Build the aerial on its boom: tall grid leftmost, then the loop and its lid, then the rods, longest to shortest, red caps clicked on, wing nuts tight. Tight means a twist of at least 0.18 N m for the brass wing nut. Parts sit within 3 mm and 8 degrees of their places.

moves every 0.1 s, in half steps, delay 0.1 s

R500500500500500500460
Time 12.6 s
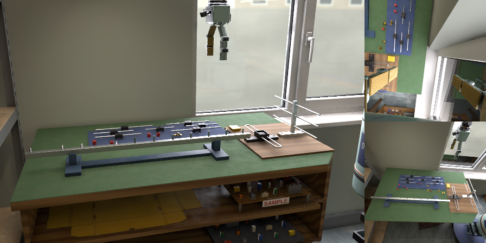C517 R543552679500600500476500597176e615403611

R504502494500500500460
R513504485501500497460
R527506468502500495460
R542512448501500493460
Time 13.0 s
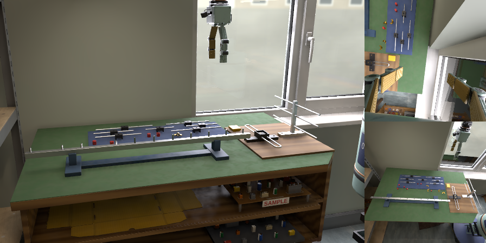C517 R544552677501600500475500597143e615402610

R560518429502500490460
R571520415503498488460
R576520408502498486460
R578522407502500486460
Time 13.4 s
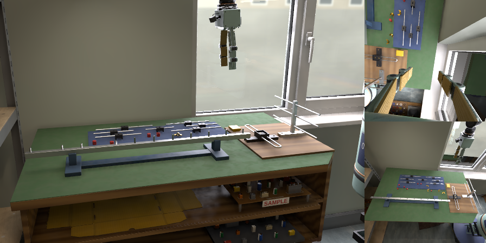C517 R557556661507600503475499597086e619396602

R578524407501500484460
R579522404501500484470
R579522404501500484500
R579522404499498483500
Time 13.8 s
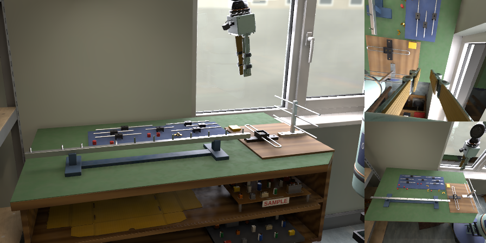C517 R574561641516599506475498597034e623390591

R577522405499498483500
R577524405500500485500
R579524404501502484500
R578522407501500482500
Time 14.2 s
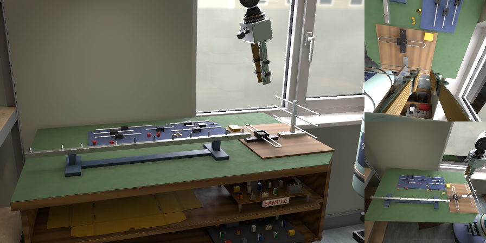C517 R590566621525596509473498596034e624386582

R572522412500500485500
R567520421498500486500
R556516435497502488500
R542512448498502490500
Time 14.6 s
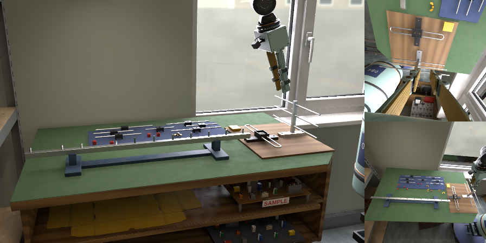C517 R605571603533594512472498596034e622384573

R532510463498502492500
R520508476497500495500
R510506489
R505504496
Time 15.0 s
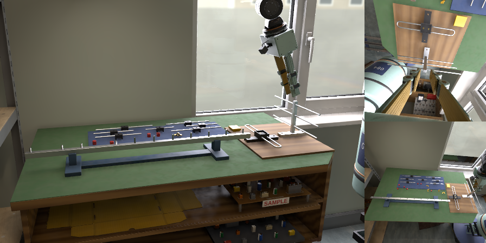C517 R611572596537592512472499596034e620385570

hold
hold
R500502500
R503512501
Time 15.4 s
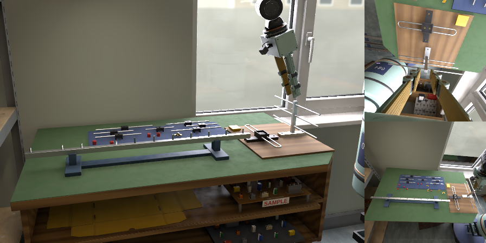C517 R612573596537592511473500596034e620385570

R508522503499502498500
R512532503
R515538504
R512532503
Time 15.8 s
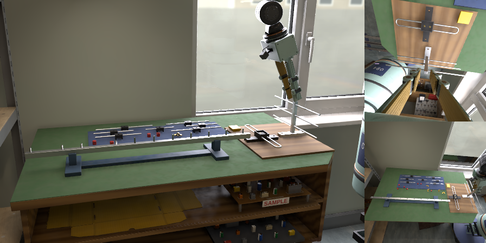C517 R613578597538592510474501596034e616388573

R508520503
R504508500501500502500
hold
hold
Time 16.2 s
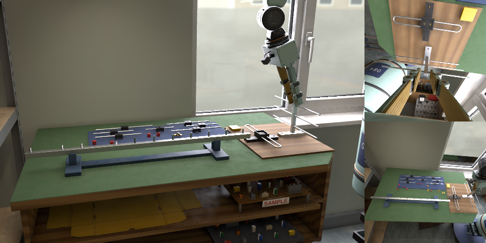C517 R615582597538592510474500596034e612391576

hold
R500500500500500500466
hold
hold
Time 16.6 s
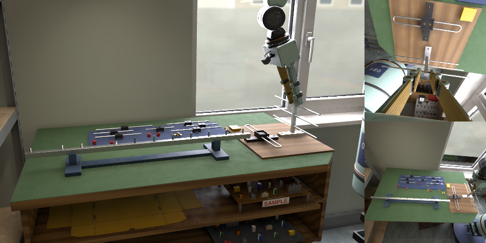C517 R615582597538592510474500596029e612390575

hold
hold
hold
R497498499
R497486499
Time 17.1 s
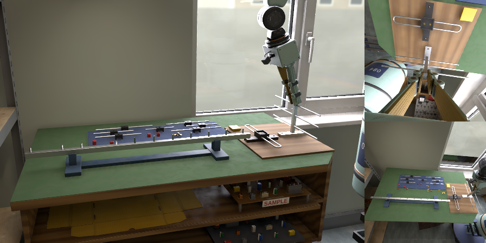C517 R615582597538592510474500596013e612390575

R495472498
R480450494502508504500
R456438485504516505500
R424446473506530508500
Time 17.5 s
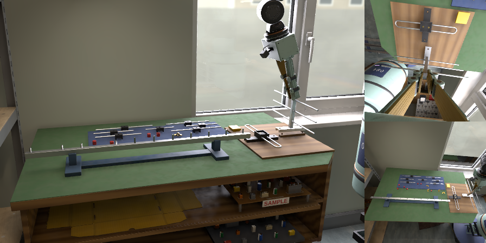C517 R612574596536593510477499597013e617387572

R393466463510542513500
R380478458511548515500
R377480457510548517500
R375484458509548520500
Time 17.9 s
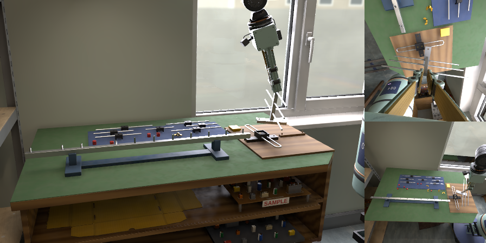C517 R590567588532594508507489599013e619384564

R374486456510548522500
R374490456507550519500
R374490456504550518500
R373494457499552518500
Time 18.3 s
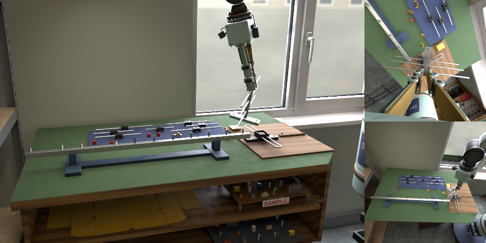C517 R564564580523597506543484589013e614386559

R374496456499552518500
R373498459502552519500
R373496457502550519500
R374496455502550519500
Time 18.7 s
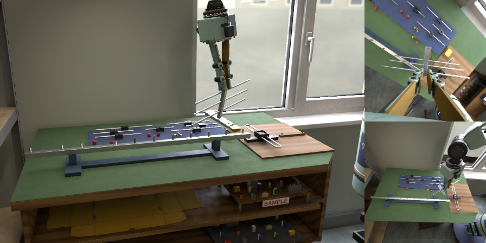C517 R538563571515599501573488567013e605391556

R374498456502550519500
R373498457502550519500
R373496457502552519500
R373496457498552519500
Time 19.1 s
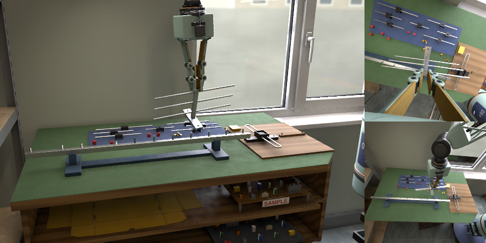C517 R511562562505600500593495536013e595397552

R373498457495550518500
R373498457492550517500
R372498455490552516500
R373498457490552518500
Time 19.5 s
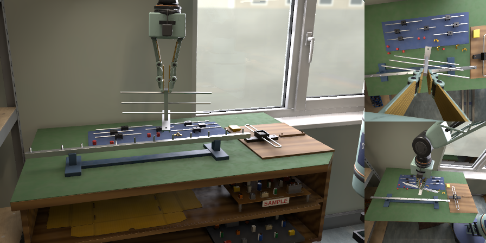C517 R485561553497600497600503499013e584405548

R373498457490552518500
R372498455492552517500
R373496457492554517500
R373498457490552518500
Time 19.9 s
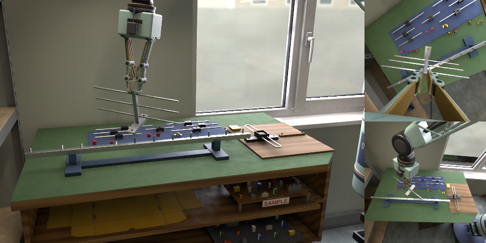C517 R462560545488599495594509466013e573416545

R373498457488548517500
R371498458488546517500
R373500457485546516500
R372500455483548516500
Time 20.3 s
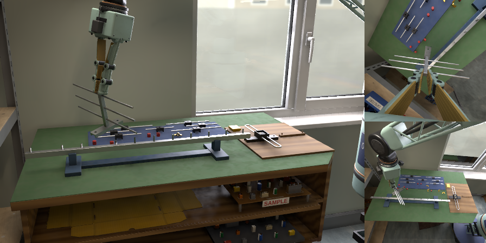C517 R435559536480598494575511435013e561430541

R373502457481550515500
R381504460481548515500
R394504465483542515500
R413502469486532513500
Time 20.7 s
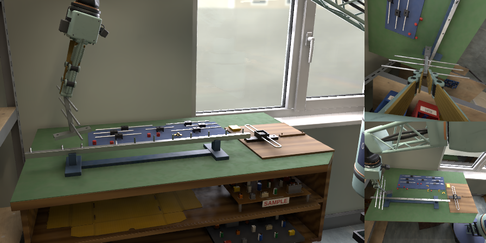C517 R407559526470595491543505410013e549449537

R432502476490526511500
R451504485492518510500
R470502492494512507500
R484502499
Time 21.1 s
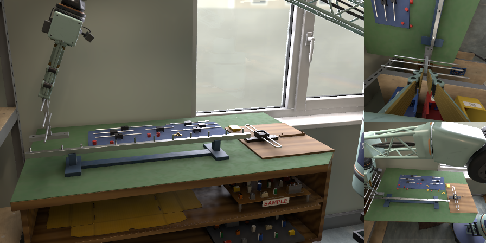C517 R395559522464593490528500404013e542462534

R494506501
R498506501
R500504500
R500500500
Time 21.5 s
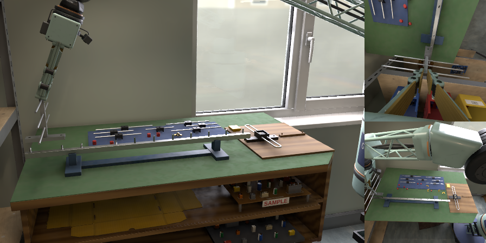C517 R393560521463592490526500404013e542464534

hold
hold
hold
R504506489
R507512477503500501500
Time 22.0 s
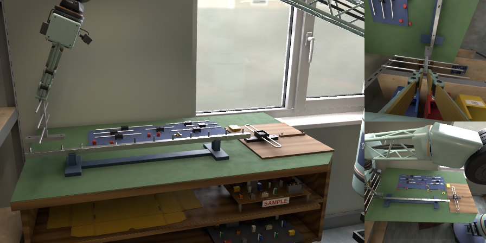C517 R393560521463592490526500404013e542464534

R507520472504500500500
R509522476504502500500
R507530486
R502530495500500500500
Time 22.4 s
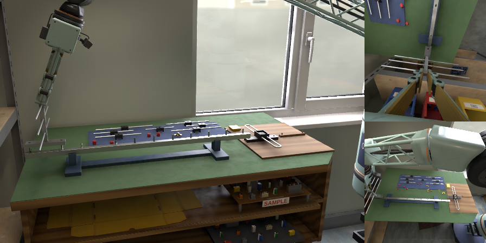C517 R395564517462592492526502403013e542463531

R500526500
R500520500
R501506502
R501502502
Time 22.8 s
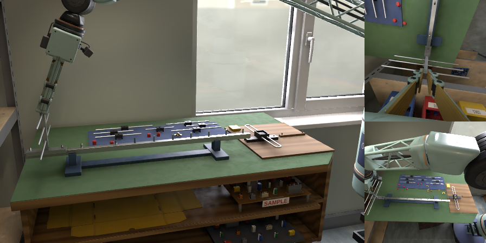C517 R395570516462592492526502403013e542464530

hold
hold
R500502500502500499520
hold
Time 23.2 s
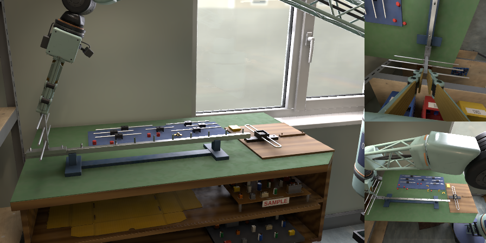C517 R395570516462592492526502403013e541465530

hold
hold
hold
hold
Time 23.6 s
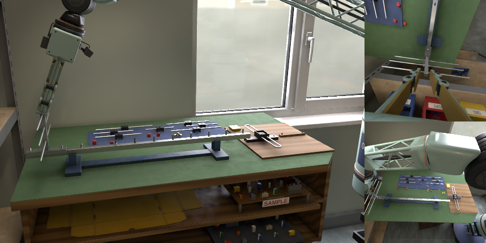C517 R395570516463592492526502403033e541465530

R499496498
R500482500
R511466504500498500500
R532452512502494499500
R558464522505486497500
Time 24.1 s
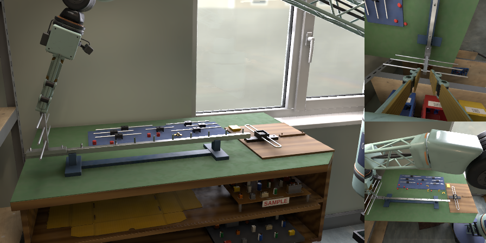C517 R395567516463592492526503403033e542462530

R587490531508480494500
R608514539510476493500
R618522542510472493500
R621524543511472491500
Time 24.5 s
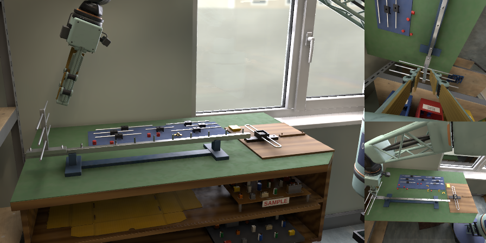C517 R409563521464593492536506407033e553443533

R619526544512472488500
R618528542512472488500
R621526543510472489500
R621526543510472489500
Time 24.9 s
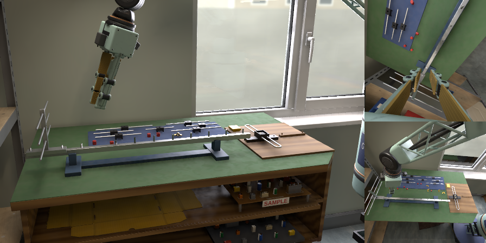C517 R438569531468595493557513419033e564426538

R619526544509472487500
R618526542509472487500
R618528542510472489500
R621528543510472489500
